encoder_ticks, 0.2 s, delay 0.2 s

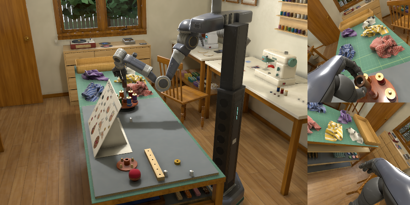R joints 84 68 -63 108 76 -84 -1, 439 -363 318, 0 0 -100, 97 26 0, 96, tips 15 -12 123, 21 106 124, 4 106 125, -13 107 122, -28 104 102. L joints 76 42 -36 85 66 -99 -37, 426 434 218, -3 -23 -97, -94 34 -5, 24, tips 15 -27 124, 23 -66 125, 6 -65 125, -10 -43 56, -22 -42 50. Torso joints 725. Base. Camera -1009 1613 841, 65 -65 -39, -72 -70 -2
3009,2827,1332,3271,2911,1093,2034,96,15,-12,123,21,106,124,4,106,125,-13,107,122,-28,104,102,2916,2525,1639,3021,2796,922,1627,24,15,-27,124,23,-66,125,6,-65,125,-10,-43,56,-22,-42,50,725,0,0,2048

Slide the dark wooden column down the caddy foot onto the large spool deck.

3009,2827,1332,3271,2911,1092,2034,96,15,-12,123,21,106,124,4,106,125,-13,107,122,-28,104,102,2918,2508,1635,3014,2785,934,1609,9,16,-41,120,22,-59,123,6,-57,122,-10,-43,56,-21,-41,51,725,0,0,2048
